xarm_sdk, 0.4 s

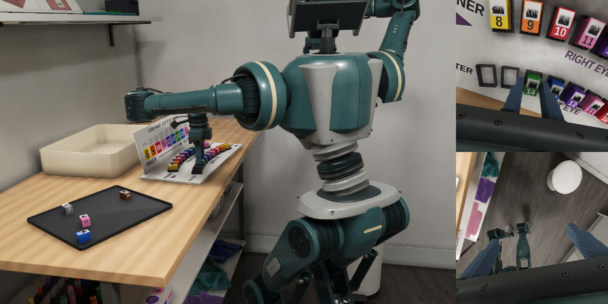R 416 -296 1136, 0 0 -100, 0 -100 0, 110. L 421 227 856, 0 1 -100, 80 -60 0, 26. Base. Camera -886 775 1314, 85 -43 -29, -46 -89 -4
right.set_servo_cartesian([415.9, -296.1, 1135.6, 180.0, 0.0, 0.0])
right.set_gripper_position(850)
left.set_servo_cartesian([421.1, 226.6, 856.3, -179.8, -0.2, 53.3])
left.set_gripper_position(202)
base.move(0.0, 0.0, 0.0)

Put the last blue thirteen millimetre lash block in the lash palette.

right.set_servo_cartesian([416.0, -296.1, 1135.7, 180.0, 0.0, 0.0])
left.set_servo_cartesian([421.0, 226.6, 863.0, -179.8, -0.3, 53.3])
left.set_gripper_position(196)
